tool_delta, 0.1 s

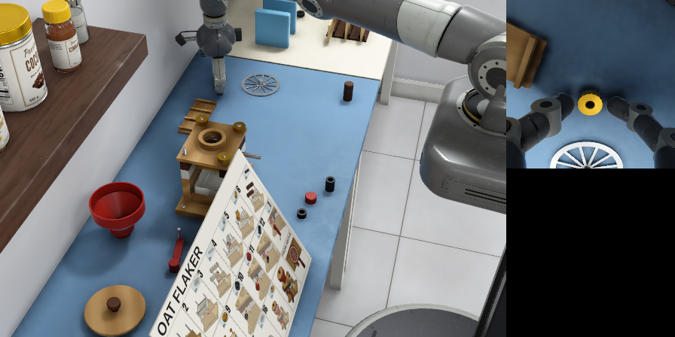R -99 1072 1527, 0 100 0, -13 0 99, 34, tips 0 -30 176, 30 123 158, 0 28 178, -30 125 157. Base. Camera 1098, 0 67 74, 100 1 0

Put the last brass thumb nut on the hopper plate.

R501500503500500500501t500500500i500502498m500500500r500501500 B500500500
